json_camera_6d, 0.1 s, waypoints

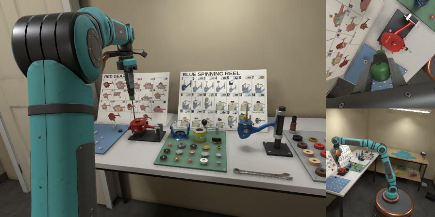R -155 -111 927, 8 94 33, 52 25 -82, 31. Base. Camera 430, -7 -94 -33
{"arm": {"position": [-0.155, -0.111, 0.927], "rotation": [0.853, -0.237, 0.464, 0.515, 0.247, -0.821], "gripper": 0.031}, "base": [0.000, 0.000, 0.000]}

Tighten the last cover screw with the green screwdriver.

{"arm": {"position": [-0.155, -0.110, 0.929], "rotation": [0.855, -0.236, 0.462, 0.513, 0.246, -0.823], "gripper": 0.000}, "base": [0.000, 0.000, 0.000]}
